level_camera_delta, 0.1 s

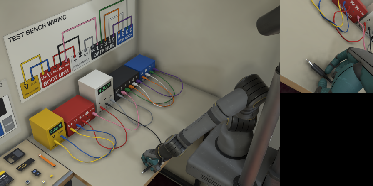R 54 997 814, -1 100 -7, -67 5 74, 6, tips 15 26 90, 15 52 91, 6 36 62. Base. Camera 995, 1 61 80, 100 -2 0

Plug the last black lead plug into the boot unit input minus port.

R500500500500500500494t500506500i500496500m500500500 B500500500
